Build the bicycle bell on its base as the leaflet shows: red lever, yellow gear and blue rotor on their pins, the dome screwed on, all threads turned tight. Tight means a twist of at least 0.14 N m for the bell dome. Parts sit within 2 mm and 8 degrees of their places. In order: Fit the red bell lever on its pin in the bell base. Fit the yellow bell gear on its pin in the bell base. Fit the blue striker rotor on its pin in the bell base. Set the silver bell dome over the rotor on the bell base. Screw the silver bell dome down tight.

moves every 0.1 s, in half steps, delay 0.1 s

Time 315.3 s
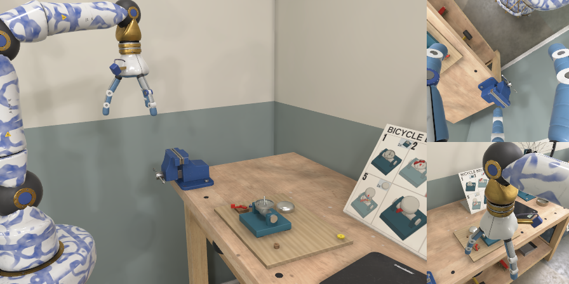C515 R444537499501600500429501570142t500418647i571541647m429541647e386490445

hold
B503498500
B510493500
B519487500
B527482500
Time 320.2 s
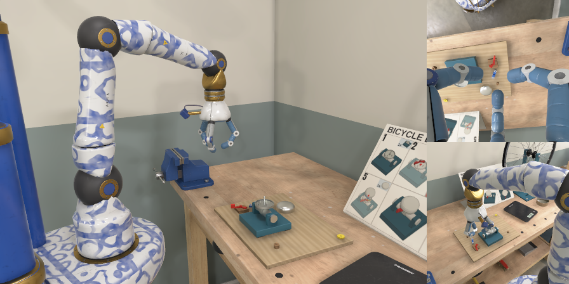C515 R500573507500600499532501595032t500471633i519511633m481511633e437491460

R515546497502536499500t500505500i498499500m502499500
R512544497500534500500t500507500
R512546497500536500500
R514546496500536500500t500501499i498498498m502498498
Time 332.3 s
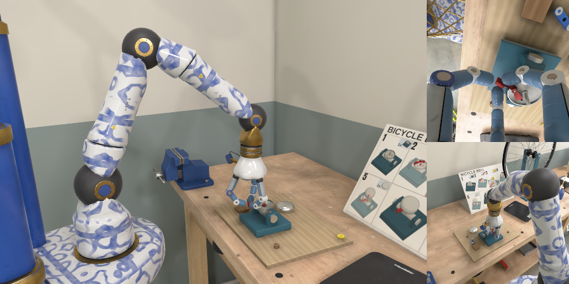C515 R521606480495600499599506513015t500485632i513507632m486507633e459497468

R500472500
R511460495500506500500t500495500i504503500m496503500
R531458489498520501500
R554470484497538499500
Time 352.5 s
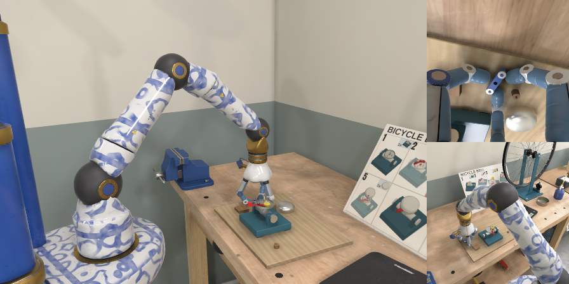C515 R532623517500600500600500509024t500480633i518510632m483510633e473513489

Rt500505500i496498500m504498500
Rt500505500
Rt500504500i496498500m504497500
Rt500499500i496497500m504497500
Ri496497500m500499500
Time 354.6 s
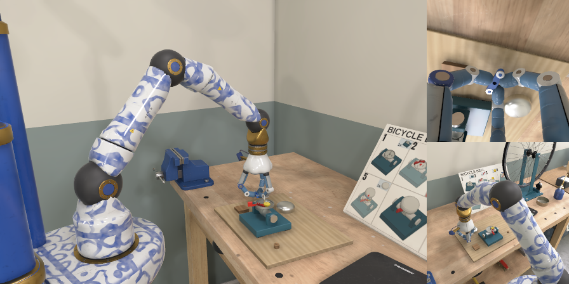C515 R532616517500600500600500509010t500484632i509506632m489507632e470510487

R501484494500496500500
R501466487498492501500
R501446480498488504500
R500432471498486504500
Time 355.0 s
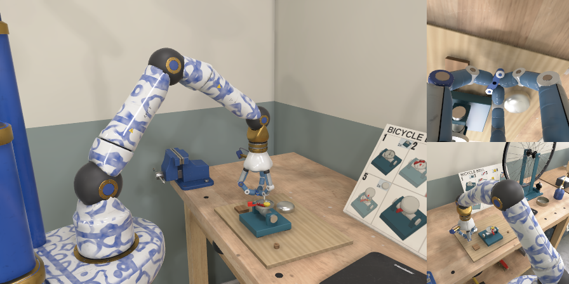C515 R532613516500600500599500512010t500484633i509506632m489507632e469509486

R503430453498484504500
R503440431498484504500
R504462414498484504500
R505484404496484505500
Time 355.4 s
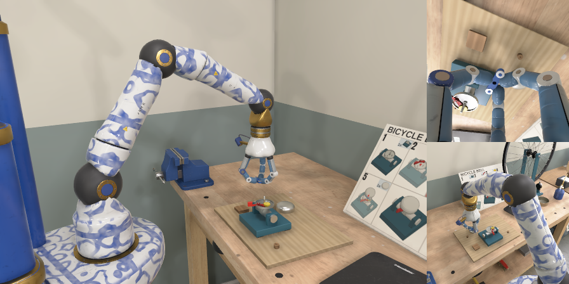C515 R532599506498600498597503523010t500484633i509506632m489507632e466503478

R505498409496484505500
R505504423498484504500
R503510446497488502500
R502514466497492502500
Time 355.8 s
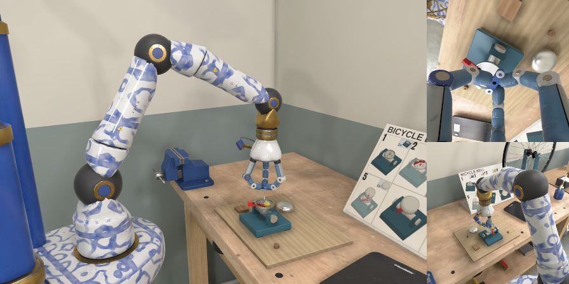C515 R533598487495600496594506534010t500484633i509506632m489507632e465501471

R499512484m499498499
R500504496498498501500
hold
hold
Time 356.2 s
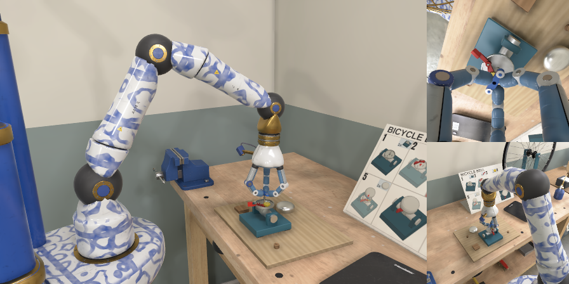C515 R533600482494600495592507538011t500484633i509506632m489506632e466501470

R501502502501500502500
R503502501503498505500
R503504501
R500506500
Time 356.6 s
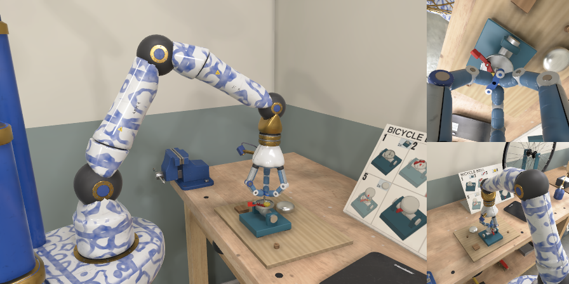C515 R533600483493600495592509539011t500483633i509506632m489506631e467502470

R498506501
R500508500
R500512500
R500512500
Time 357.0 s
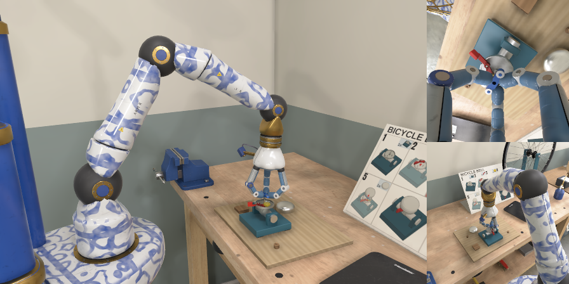C515 R533601483492600496592509539011t500483633i509506632m489506631e468502470

R500514500
R500514500
R500512500
R500508500
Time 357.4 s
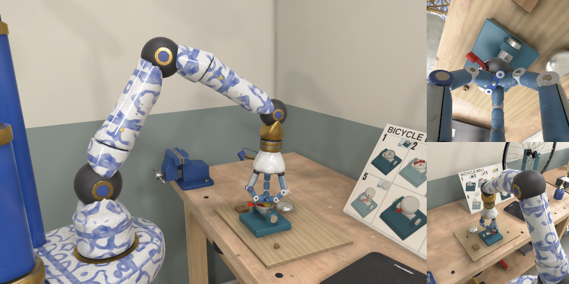C515 R533604483492600496592509539011t500483633i509506632m489506631e469503471

R500504500
hold
hold
Ri500498500m500499501
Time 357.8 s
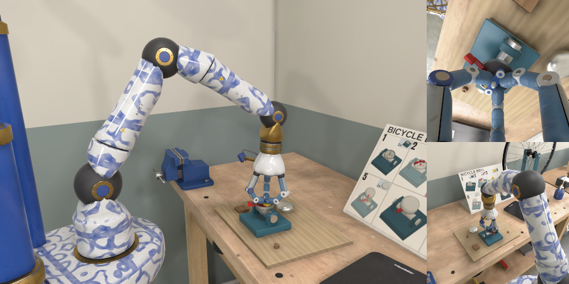C515 R533605483492600496592509539010t500483633i509506632m489506631e469503471

Rt500501500i500499500m500500501
Rt500499500i501500500m499500500
Rt500498500i501501500m498501500
Rt500498500i502501500
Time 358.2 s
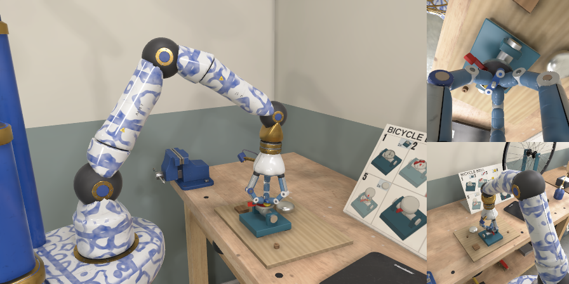C515 R533605483492600496592509539011t500483633i509506632m489506631e469503471

Rt500498500i502501500m497501501
hold
Rm497501501
R499498498
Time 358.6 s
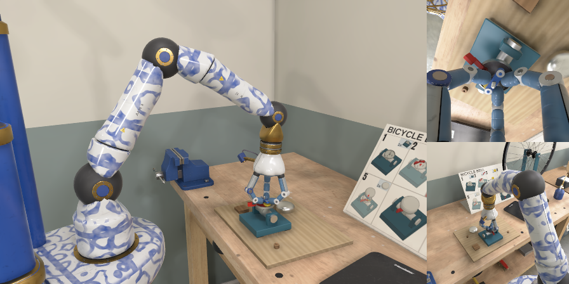C515 R533605483492600496592509539015t500481633i511507632m487507631e469503471

R499484498t500498500m498502501
R500466500t500499500m499501500
R501452502t500502500i504502500
R500450500m500500501
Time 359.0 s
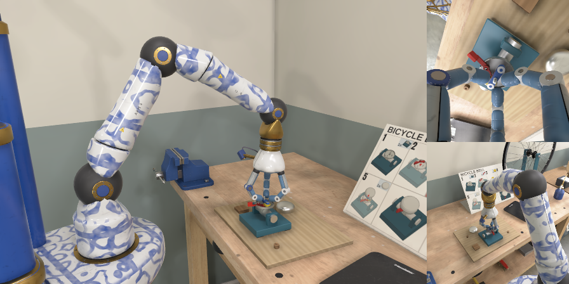C515 R533602483492600496592509539018t500479633i511507632m485508631e468502470

R500466500
hold
Rm499501501
hold
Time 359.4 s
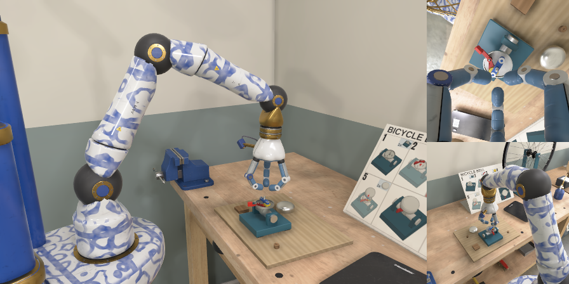C515 R533595483492600496592509539019t500482633i515509632m485508632e466501469

hold
Rt500493506i507504506m493504506
Rt500475514i524513515m477513515
Rt500455515i540523516m461523515
Rt500451507i546526507m455526506
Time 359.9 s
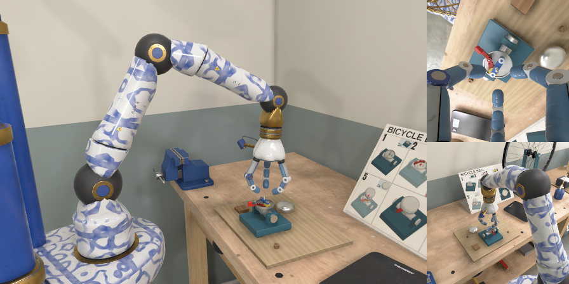C515 R533595483492600496592509539054t500465644i530517644m470517644e466501469

Rt500463500i530517500m469518500
Rt500480497i517510497m482510497
Ri507504498
hold
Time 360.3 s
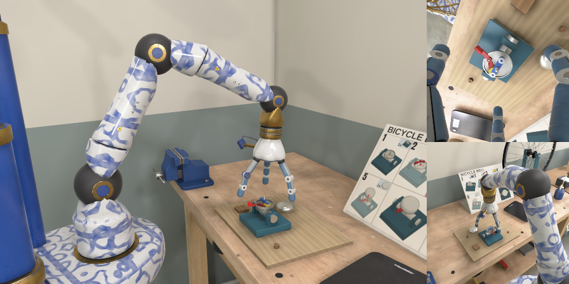C515 R533595483492600496592509539142t500419647i569540648m431540647e466501469

hold
R503496505500490500500t500510500i496498500m504498500
R509492511503478501500t500513500i491495500m509495500
R515492519504466500500t500511500i491495500m509495500
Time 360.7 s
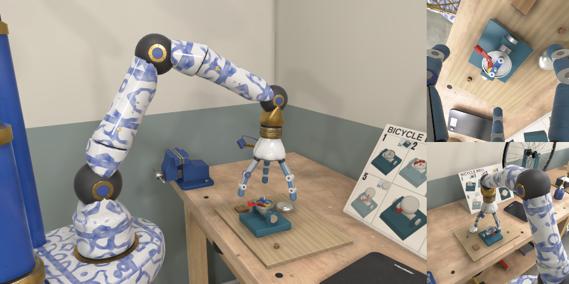C515 R534594484492600496588509546133t500427647i566538647m434538647e466501469

R519496526504458500500t500507499i491495499m509495499
R525498534504454500500t500506499i491495499m509495499
R529498538504452500500t500505500i491495500m509495500
R533500543505452497500t500505500i490494500m510494500
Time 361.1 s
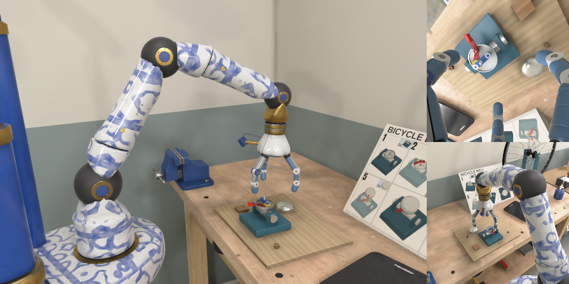C515 R538594490493600496572507569112t500436646i555532647m445532647e469503470

R533504548505452497500t500506500i490494500m510494500
R533512548505452497500t500507500i490494500m510494500
R534522545505452497500t500508500i490494500m510494500
R528536536503454498500t500508500i496497500m504498500
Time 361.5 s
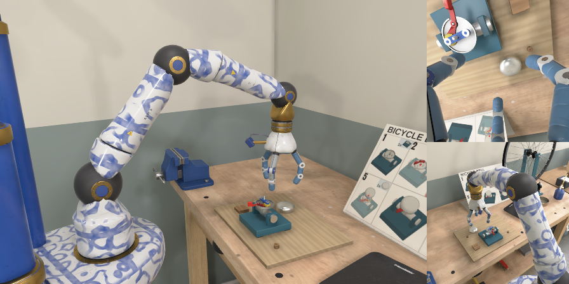C515 R546595499496600497543504590089t500443646i543525647m457525647e475508473

R521546529503452498500t500508500i496497500m504498500
R513548520505452497500t500508500m503498500
R509544513505452497500t500505500i497499500
R507538510502454496500t500505500
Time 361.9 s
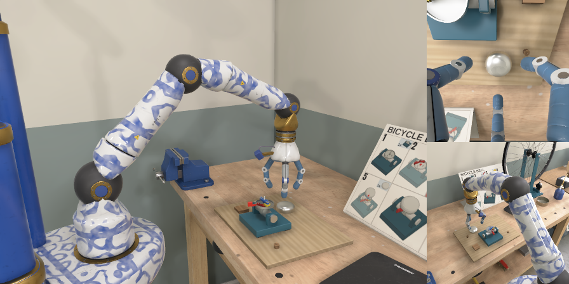C515 R550605505498600499508501600074t500453646i539522647m462522647e482513475

R504532507502456496500t500503500i495497499m505497499
R503526505503462498500i499500500m501500500
R502516503503472498500i501500500m499501500
R502508503501486497500
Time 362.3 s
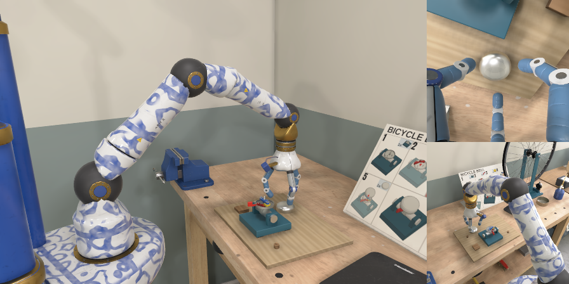C515 R551611507499600500478500598068t500457646i536521646m465521646e484516475

hold
R500500500500500500500
hold
hold
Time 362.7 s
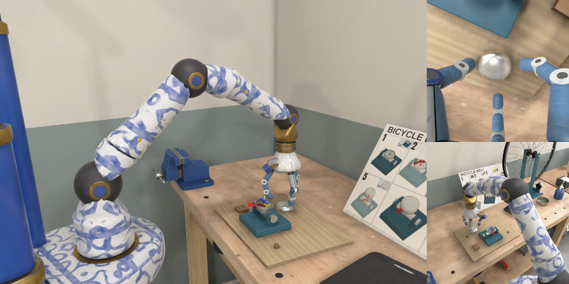C515 R551612507500600500474500597070t500457646i537521647m463522647e485516474

R501512494
R505526492
R506528494
R502524499
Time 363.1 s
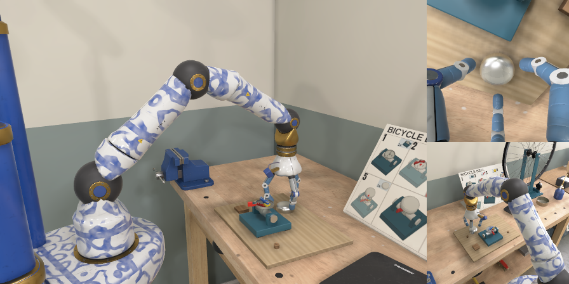C515 R552615506500600500474500597070t500457646i537521647m463522647e486517474

R497516499
R499512498
hold
hold
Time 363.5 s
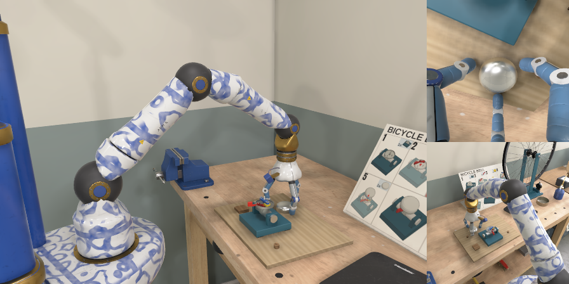C515 R552619506500600500474500597070t500457646i537521647m463522647e487518475

Rt500503500i497499500m502499500
Rt500505500i496498500m504497500
Rt500505500i496498500
Rt500505500i496498500m504497500
Rt500505500i496498500m504498500
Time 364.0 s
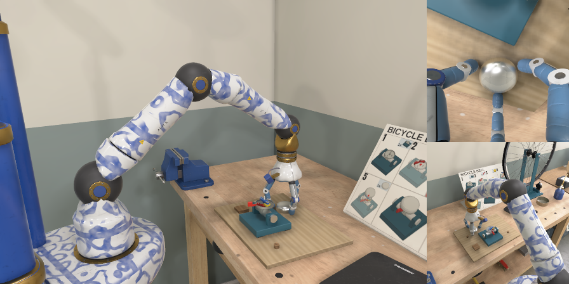C515 R552619506500600500474500597062t500461646i534520647m466520647e487518475

Rt500505500i496498500m504498500
Rt500505500i496497500m504498500
Rt500501500i499499500m502499500
Rt500504499i494497498m506497498
Rt500507498i490494497m510494497
Rt500508498i490494497m510494497
R500496500
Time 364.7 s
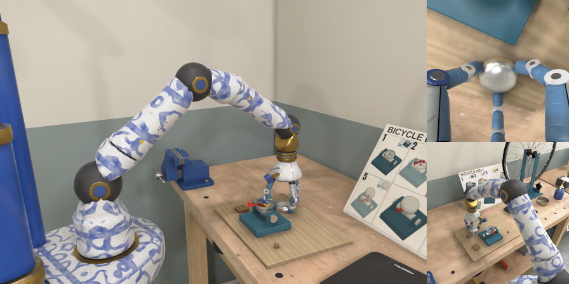C515 R552619506500600500474500597053t500466647i530517646m469517646e487518475

R500490500t500507498
R500482500
R500478500
R500472500
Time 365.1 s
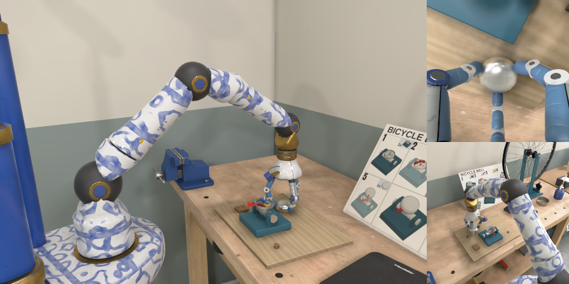C515 R552616506500600500474500597052t500467647i530517646m470517646e486517474

R500472500
R500482500
hold
hold
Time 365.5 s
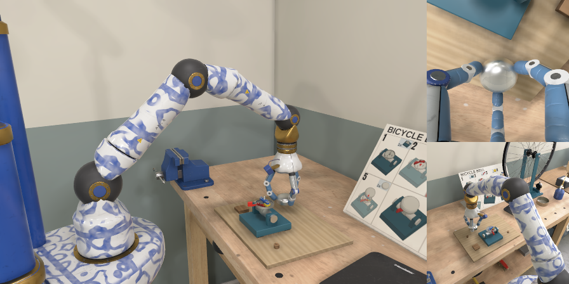C515 R552612506500600500474500597052t500467647i530517646m470517646e485516474

hold
R496484498
R494466494
R491448489
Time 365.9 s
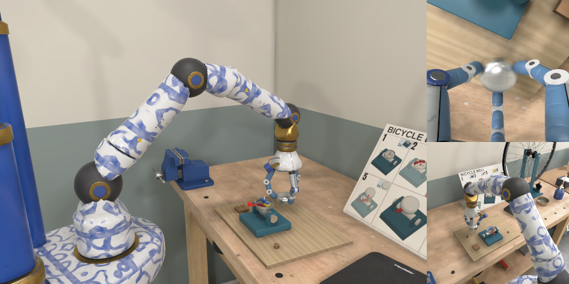C515 R551608505500600500474500597052t500467647i530517646m470517646e484514473

R486438483
R475434469
R461442451
R448460438
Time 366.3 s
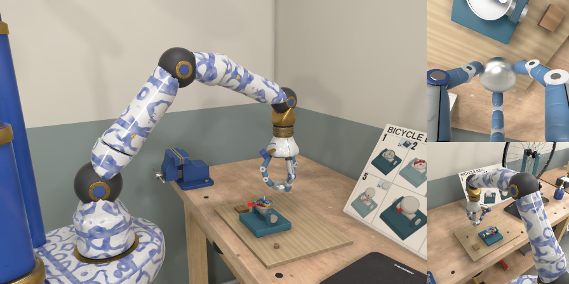C515 R547597500501600500474500597052t500467647i530517646m470517646e478509470

R442482433
R447496437
R455502446
R467506460
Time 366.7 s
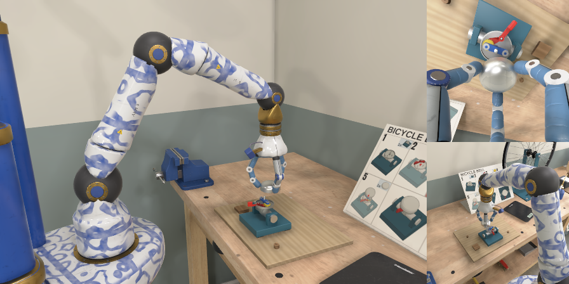C515 R536594487501600500474500597052t500467647i530517646m470517646e466500462

R478510474
R490508488
hold
hold
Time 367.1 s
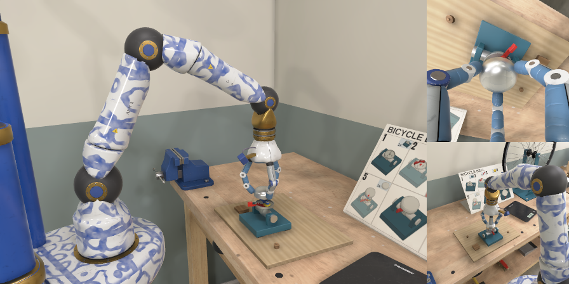C515 R532595482500600500474500597052t500467647i530517646m470517646e462497460

hold
R502504499
R502510499
R502514499
R500514500
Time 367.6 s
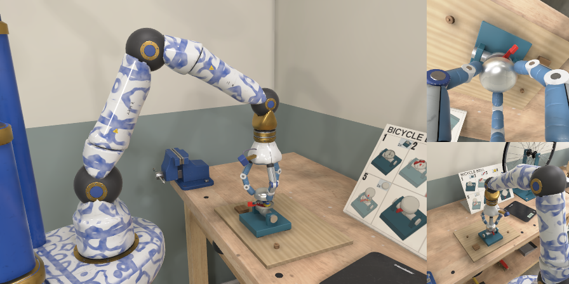C515 R532597482500600500474500597052t500467647i530517646m470517646e463498460

R500512500
R500510500
R500508500
R500506500
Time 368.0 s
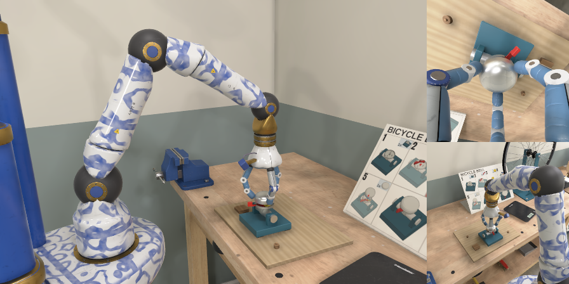C515 R532599482500600500474500597052t500467647i530517646m470517646e464498461

R500504500
R500504500500508500500
R500502500500546500500
R500502500500588500500
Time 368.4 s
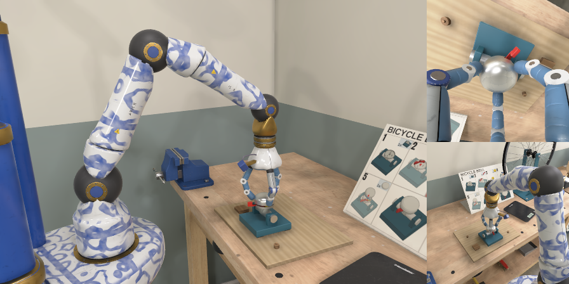C515 R532600482500600500480500598052t500467646i530517646m470518646e464499461

R500502500500608500500
R500502500500614500500
R500500500498614501500
R500500500498606501500
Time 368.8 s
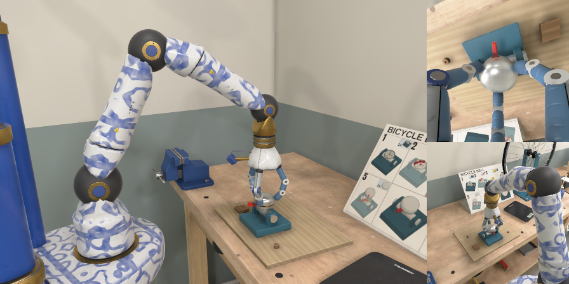C515 R532600482500600500555500583052t500467646i530517646m470518646e463498463

R500500500500566500500
Ri490496497
hold
R500500500500500500500
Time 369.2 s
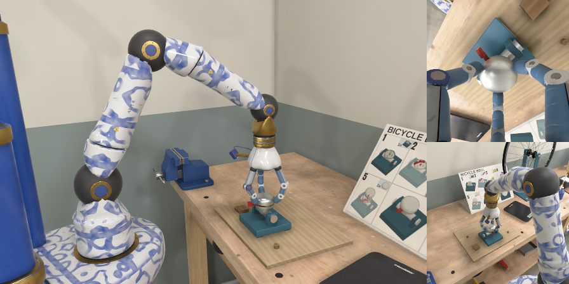C515 R532600482500600500583500555052t500467646i530517646m470517646e463499465

hold
Rt500505498i492497498m506495498
Rt500502499i497499499m502498499
R500498500t500499500i501500500m500501500
R500496500t500499500i501501500m499501500
R500492500t500498500i502501500m499501500
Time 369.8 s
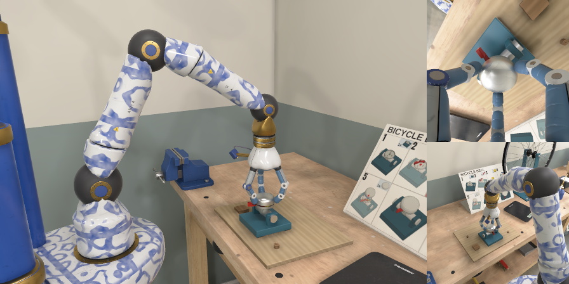C515 R532600482500600500583500555055t500466646i531518646m469518646e463498465

R500492500t500498500i502501500m498501500
R500494500500492500500t500496500i502501500m498501500
R500496500500456500500
R500498500500416500500
